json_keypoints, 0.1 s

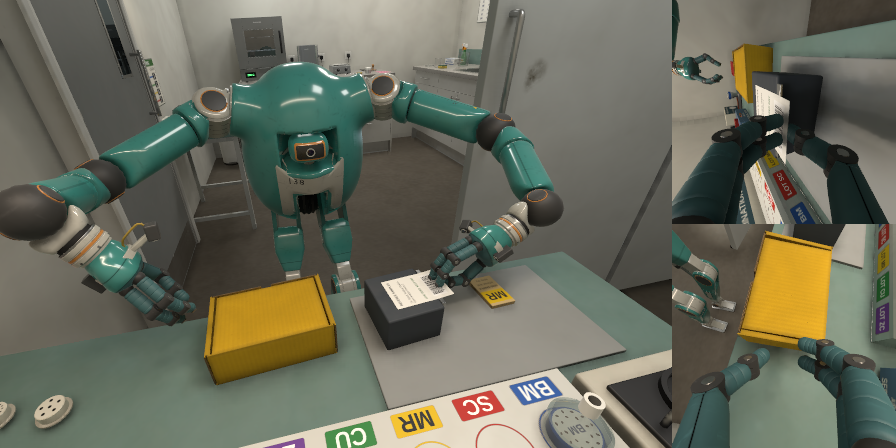R 566 -284 136, -3 54 -84, 96 26 13, 30, tips 0 -25 146, 12 23 146, -12 23 147. L 577 187 88, 8 -86 -50, -3 50 -87, 0, tips 0 8 145, 12 -8 146, -12 -8 146. Base. Camera 1003 -90 504, -85 15 -51, 21 98 -5
{"right": {"points": [569.3, -348.4, 236.8, 541.5, -290.3, 132.5, 589.8, -277.3, 139.1], "thumb": [0.0, -24.5, 145.5], "index": [11.5, 23.1, 146.4], "middle": [-11.5, 23.0, 147.0]}, "left": {"points": [566.7, 290.4, 147.1, 576.2, 191.7, 78.9, 576.8, 181.7, 96.2], "thumb": [0.0, 8.0, 144.7], "index": [11.5, -8.3, 146.4], "middle": [-11.5, -8.1, 145.9]}, "base": [0.0, 0.0, 0.000]}

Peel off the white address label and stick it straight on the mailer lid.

{"right": {"points": [569.5, -348.5, 236.8, 541.5, -290.5, 132.4, 590.1, -277.3, 139.0], "thumb": [0.0, -24.7, 145.6], "index": [11.5, 23.2, 146.3], "middle": [-11.5, 23.2, 147.2]}, "left": {"points": [565.8, 288.5, 154.3, 575.3, 189.8, 85.8, 576.0, 179.9, 103.2], "thumb": [0.0, 0.6, 141.4], "index": [11.5, -1.7, 144.0], "middle": [-11.5, -2.3, 143.8]}, "base": [0.1, 0.0, 0.000]}
